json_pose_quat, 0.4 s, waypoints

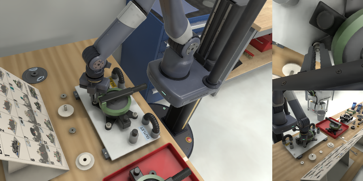R 494 7 34, 0 0 -100, -73 68 0, 12. Base. Camera 709 546 740, -42 -53 -74, -86 50 13
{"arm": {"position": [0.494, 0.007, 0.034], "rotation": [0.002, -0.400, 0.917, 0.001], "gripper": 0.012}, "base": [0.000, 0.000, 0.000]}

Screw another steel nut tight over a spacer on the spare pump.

{"arm": {"position": [0.495, 0.007, 0.035], "rotation": [-0.002, 0.062, 0.998, 0.003], "gripper": 0.009}}
